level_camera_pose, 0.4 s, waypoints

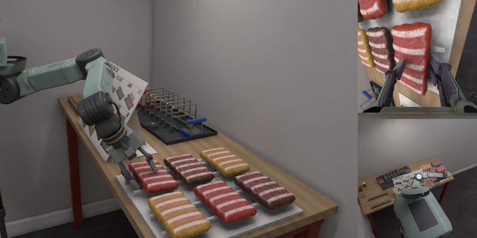R -79 461 814, 46 85 24, -75 52 -40, 54. Base. Camera 505, 2 34 94, 100 -5 0
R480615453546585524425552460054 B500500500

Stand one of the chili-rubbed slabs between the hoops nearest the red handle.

R480617454544587523423550459043
